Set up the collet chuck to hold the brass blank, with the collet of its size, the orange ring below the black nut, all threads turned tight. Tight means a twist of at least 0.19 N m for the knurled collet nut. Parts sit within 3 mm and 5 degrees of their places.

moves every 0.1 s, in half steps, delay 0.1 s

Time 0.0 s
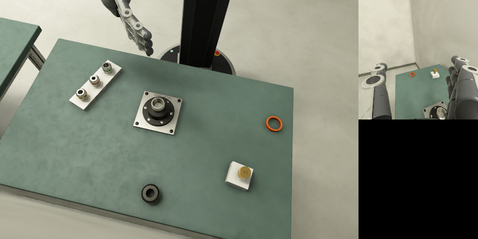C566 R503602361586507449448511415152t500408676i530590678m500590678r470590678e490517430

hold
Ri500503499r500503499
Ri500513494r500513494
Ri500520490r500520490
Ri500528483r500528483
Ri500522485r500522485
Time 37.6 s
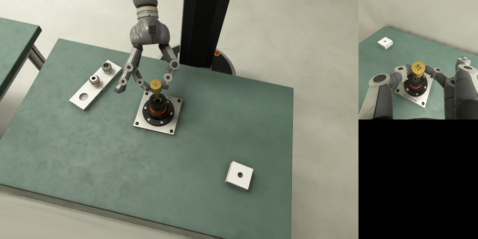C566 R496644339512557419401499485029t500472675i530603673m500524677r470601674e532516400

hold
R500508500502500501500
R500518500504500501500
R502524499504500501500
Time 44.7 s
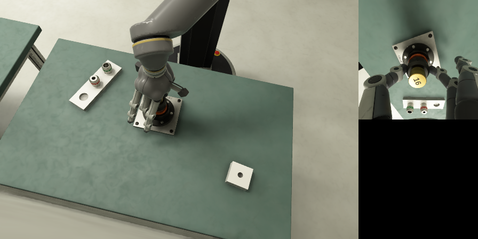C566 R496666336500600500428500430051t500461676i530597676m500535678r470602673e566542380

R497500503500602500500i500499500r500498501
R497500503500602500500e537546488
R497500503500604500500
R497500503502604501500i500498500r500498500
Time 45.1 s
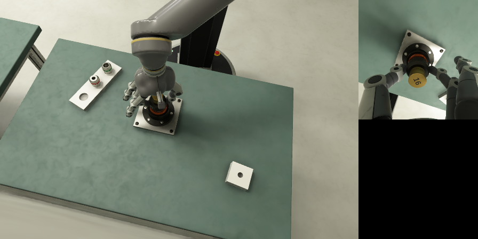C566 R496666336500600500400500492051t500461676i530596676m500535678r470601674e572549378

R497500503502604501500
R499500504500602500500r500498501e529550492
R499500504500602500500r500496502
R499500504500604500500
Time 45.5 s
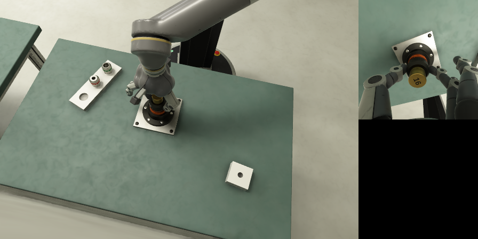C566 R496666336500600500425500566051t500461676i530594676m500535678r470599675e579560376

R499500504500604500500e522554496
R501500504500604500500
R501500502500604500500
R499500502502602501500
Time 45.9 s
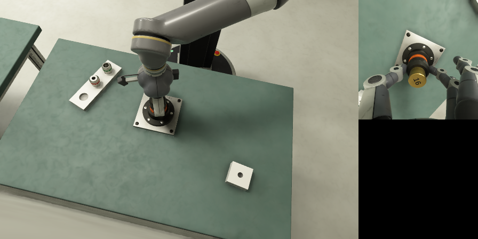C566 R496666337500600499495501600051t500461676i530594676m500535678r470595676e584571375

R499500502502602501500e513552499
R499500502500604500500
R499500502500604500500
R499500502500604500500
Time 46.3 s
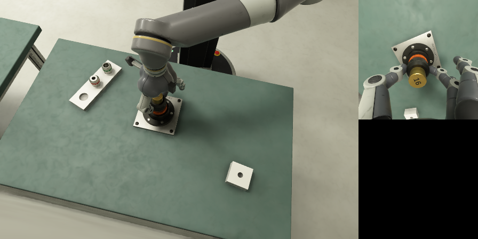C566 R496666337499600500568501573051t500461676i530594676m500535678r470595676e587582375

R500500500500602500500e505556504
R500500500500572500500
R500500500501528498500
hold
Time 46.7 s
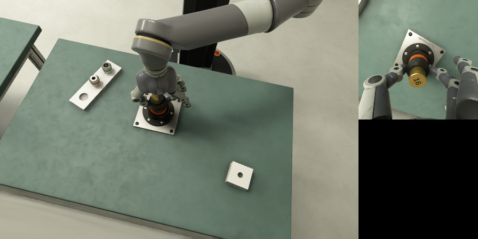C566 R497666337499600500598501520051t500461676i530594676m500535678r470595676e588592376

R499500502500500500500
hold
Rt500513497m500481495
R500500500500502500500t500506499m500491498
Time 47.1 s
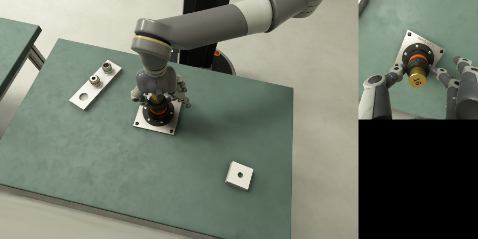C566 R497666337499600500598501520051t500461676i530594676m500536678r470595676e588592376

R500500500500506500500t500499500m500501500
R500500500500508500500t500498500m500502500
Rt500497500m500503500
R499500502500470500500t500496500m500503500
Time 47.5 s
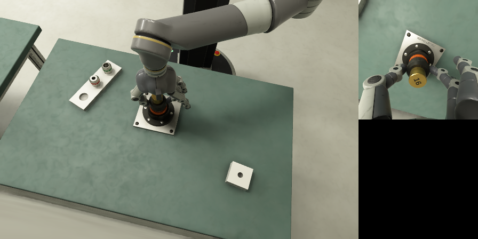C566 R497666337499600500599501516055t500459676i530594676m500538678r470595676e588593376

R499500502500426500500i500502499m500503500r500502499
R499500502500402500500i500511495m500503500r500511494e497452495
R499500502500396500500i500520489r500517491
R500498500500396500500r500519488e492456498
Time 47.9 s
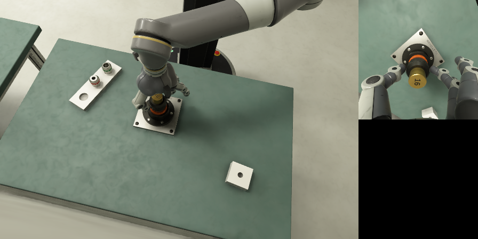C566 R496667337500600500575500566061t500456676i530600673m500541678r470601674e587586375

R500498500500396500500i500515490r500516489
R498500499500396500500i500512491r500513490
R498500499500396500500i500510493r500509493
R498498499500396500500i500506495e485450502
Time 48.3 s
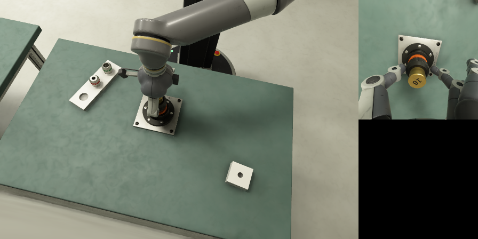C566 R496667337500600500504500600062t500456676i530620661m500542678r470621660e585575375

R500498500500396500500i500503497r500502498
R500500500500396500500e480454503
R500500500500396500500r500501499
R500498500500396500500
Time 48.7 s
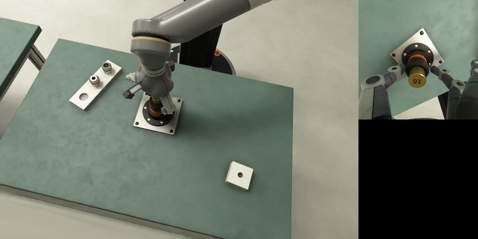C566 R496667337500600500430500572062t500456676i530624657m500542678r470624658e581564375

R500498500500396500500e474454505
R500498500500398500500
R501500498500398500500
R501500498500396500500e468458510
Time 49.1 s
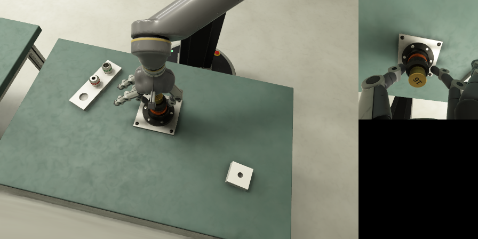C566 R496667337500600500400500490062t500456676i530624657m500542678r470625657e573550377

R500498500500396500500
R500498500500396500500
R500498500500396500500e464462510
R501500498500396500500
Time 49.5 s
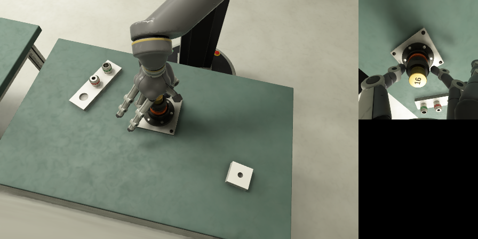C566 R496666336500600500431500428062t500456676i530624657m500542678r470625657e567543379

R502500499500398500500
R502500501500396500500e461468514
R499498502500396500500
R500500500500398500500
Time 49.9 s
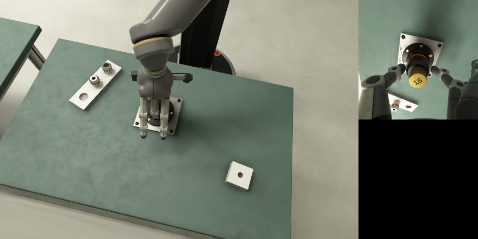C566 R496667336500600500505500400062t500456676i530624657m500542678r470625657e558535382

R500500500500396500500e461474514
R502498501500396500500
R501498502500398500500
R499500502500398500500
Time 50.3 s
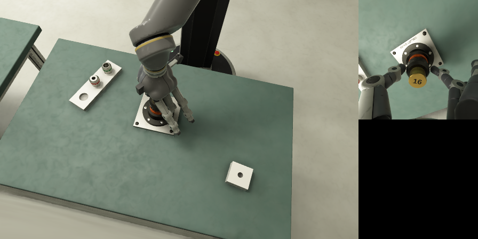C566 R497666336500600500575500434062t500456676i530624657m500542678r470625657e549529385

R499500502500396500500e460484516
R500500500500396500500
R502500501500398500500
R500498500500430500500
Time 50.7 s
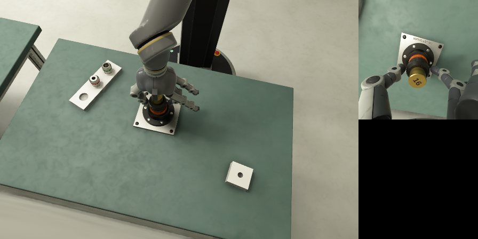C566 R497667337499600500600501508062t500456676i530624657m500542678r470625657e539525389

R499498502500472500500
R500500500
hold
Rt500502500m500499500
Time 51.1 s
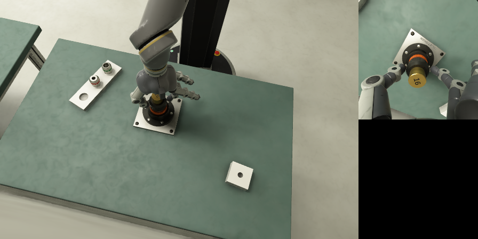C566 R497667337499600500595501531062t500456676i530624657m500542678r470625657e535524391

Rt500505500m500495500
hold
Rt500505500m500495500
Rt500501500m500495500
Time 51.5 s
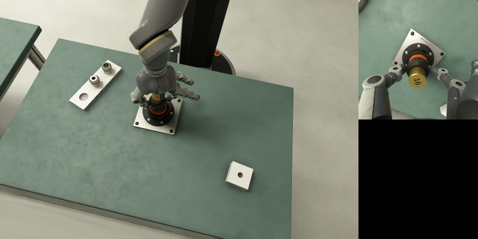C566 R496667337499600500595501530055t500459676i530624657m500538678r470625657e535524391

Rt500501500m500498500
Rt500507499i500498503m500490498r500496503
Rt500512498i500495505m500482496r500493506
Rt500514497i500493506m500479495r500493506
R500500500500532500500t500515496i500492506m500478494r500492506
R501500498500574500500i500492506r500492506e535510487
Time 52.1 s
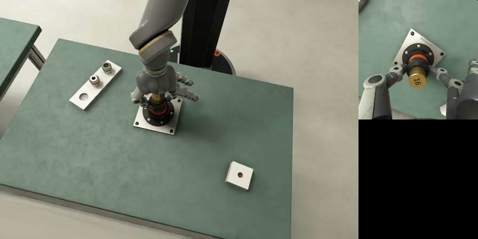C566 R497667337499600500595501530052t500461676i530620661m500536678r470619662e535524391

R501500498500598500500i500492506r500492506
R501500498500604500500i500492505r500492505
R501500498500604500500i500492505r500492505e547518482
R499500498500604500500i500492505r500492505
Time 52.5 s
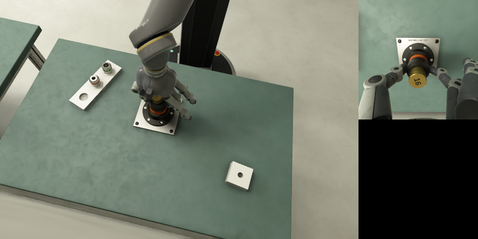C566 R497667337500600500593500464051t500461676i530611668m500536678r470610669e543527388

R499500498500604500500i500492505r500492505
R498500499500602500500i500492505e547528482
R498500499502602501500
R498500499502604501500
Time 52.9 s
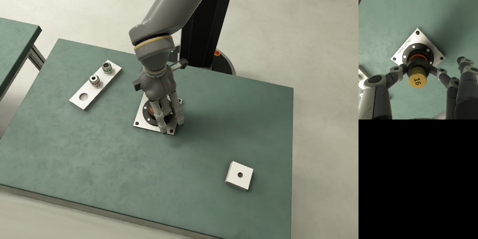C566 R497667336501600500539500408051t500461675i530601674m500536678r470600674e553532384

R496500499500604500500
R496500501499602502500e544536485
R498500501501602502500
R498500501502604501500
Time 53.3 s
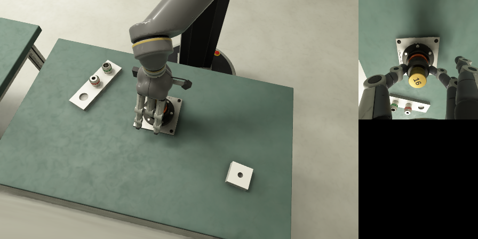C566 R496667336500600500462500408051t500461675i530598675m500535678r470599675e562539380

R495500503500604500500e537542486
R497500503500602500500
R497500503500602500500
R497500503500604500500e532548490
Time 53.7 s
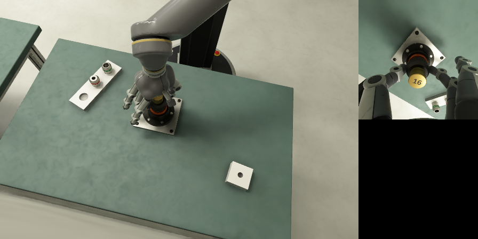C566 R496667336500600500407500463051t500461675i530598676m500535678r470599675e571548378

R497500503502604501500
R499500504502602501500
R499500504500602500500e525550493
R499500504500604500500
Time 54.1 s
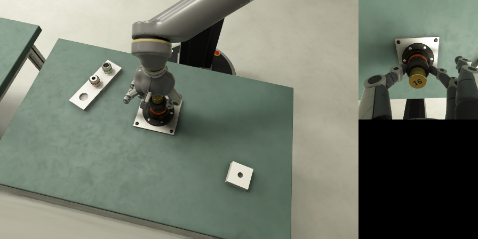C566 R496667336500600500409500541051t500461675i530598676m500535678r470599675e577558376

R499500504500604500500
R499500504500604500500e521548498
R501500504500604500500
R501500502500604500500
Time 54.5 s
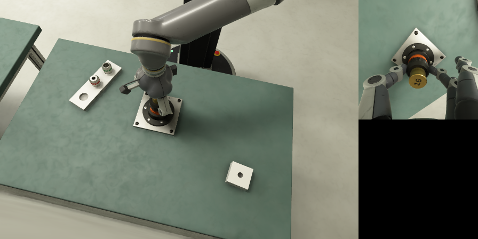C566 R496667337500600500466500594051t500461675i530598676m500535678r470599675e583569375

R501500502500602500500e516550501
R501500502500602500500
R499500502500604500500e508552500
R500500500500604500500
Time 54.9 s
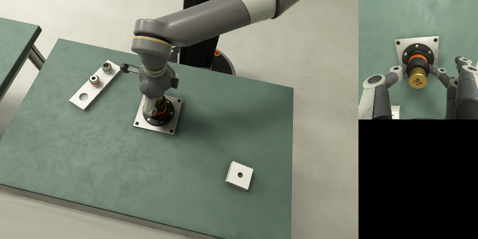C566 R496667337499600500552501585051t500461675i530598676m500535678r470599675e587583375

R500500500500604500500
R500500500500602500500e501550502
R500500500500570500500
R500500500500528500500
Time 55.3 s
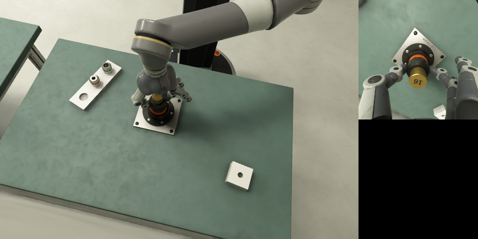C566 R497667337499600500595501532051t500461675i530598676m500535678r470599675e588591376

hold
hold
R500500500500504500500t500510498m500486497
R500500500500508500500t500502500m500497500
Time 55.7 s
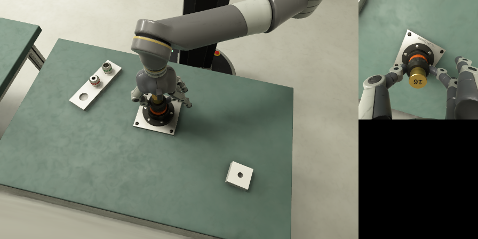C566 R497667337499600500598501520051t500461675i530598676m500535678r470599675e588593376

R500500500500506500500t500499500m500501500
R500500500500498500500t500497500m500502500
R499500502500458500500t500497500m500503500
R499500502500416500500t500497500m500503500
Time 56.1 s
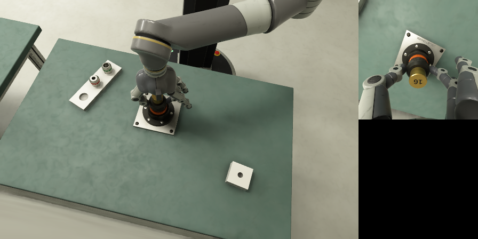C566 R497667337500600500598500521056t500459676i530598676m500538678r470599675e587591376

R499500502500398500500t500497500e497456497
R500498500500396500500t500499500i500509495m500502500r500508495
R500498500500396500500t500499500i500515491m500502500r500514491
R498500501500396500500i500519487r500519487e492450500
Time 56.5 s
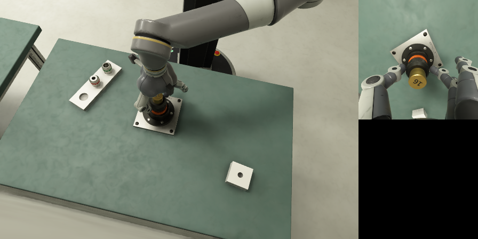C566 R496667337500600500563500577061t500456676i530600675m500540678r470600674e587583375

R498500501500396500500i500517488r500515489
R500498500500396500500i500512491r500512491e485454500
R501498498500396500500i500507494r500507494
R500500500500396500500i500503497
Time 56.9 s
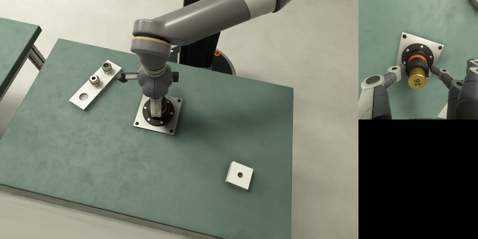C566 R496667337500600500488500599062t500456676i530621660m500541678r470620661e584572375

R498500499500396500500i500502498r500502498e479454502
R498498499500396500500i500503497
R500498500500396500500
R500498500500396500500i500505496e474454505
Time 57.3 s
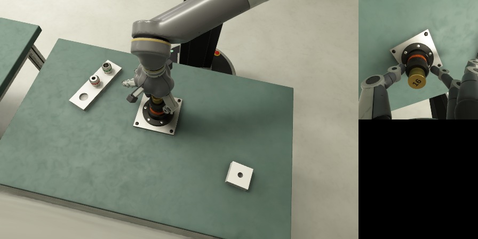C566 R496667337500600500420500560062t500456676i530621661m500542678r470624657e579561376

R500500500500396500500i500503497
R501500498500396500500i500505496
R501498498500398500500i500502498e468458510
R500498500500398500500
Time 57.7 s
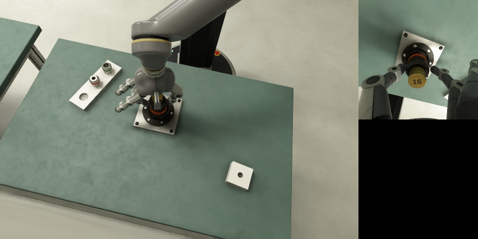C566 R496667337500600500401500483062t500456676i530623658m500542678r470625657e573550377

R500500500500396500500e466460511
R500498500500396500500
R501498498500396500500
R502500499500396500500e461468512
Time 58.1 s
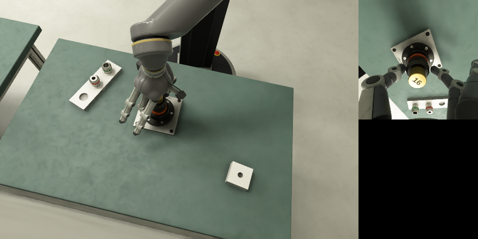C566 R496667336500600500444500417062t500456676i530625657m500542678r470625657e565541380

R502500501500398500500
R502500501500398500500
R500498500500396500500e459472513
R499498502500396500500
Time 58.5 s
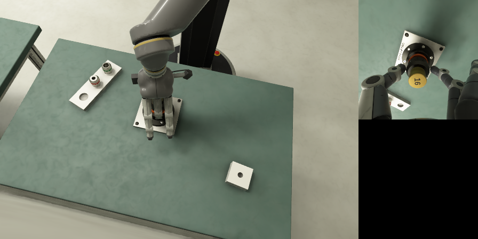C566 R496667336500600500520500402062t500456676i530625657m500542678r470625657e555533383

R502500501500398500500
R501500502500396500500
R499498502500396500500e462482516
R500498500500398500500
